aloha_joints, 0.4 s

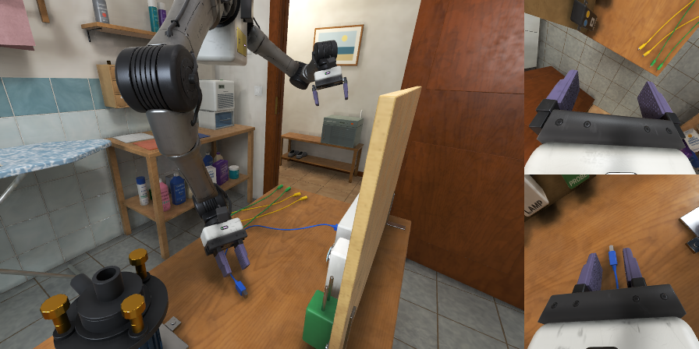R joints -1 61 -84 92 -29 -78 -22, 151 -523 56, 49 -65 -58, -80 -60 0, 36. L joints 56 25 -71 120 -125 87 -20, 422 -2 394, 19 -33 -92, -94 20 -27, 94. Torso joints 580. Base. Camera 232 -956 462, -6 93 -37, 100 7 3
[0.975, 0.441, -1.232, 2.098, -2.187, 1.513, -0.348, 1.00, -0.017, 1.072, -1.472, 1.608, -0.509, -1.364, -0.389, 0.38, 0.580, 0.000, 0.000, 0.000]

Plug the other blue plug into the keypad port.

[0.975, 0.441, -1.232, 2.098, -2.187, 1.513, -0.348, 1.00, -0.005, 1.020, -1.472, 1.484, -0.533, -1.291, -0.370, 0.38, 0.580, 0.000, 0.000, 0.000]
